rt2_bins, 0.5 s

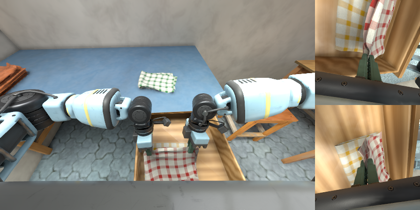R 336 -139 786, -38 6 -92, -92 -4 38, 4. L 327 35 785, -37 -9 -93, -93 -4 37, 4. Base. Head 0 52. Camera 207 0 1250, 62 0 -78, 0 -100 0

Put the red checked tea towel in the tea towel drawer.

0 158 130 98 128 118 128 240 158 130 98 128 118 128 255 128 128 128 128 128
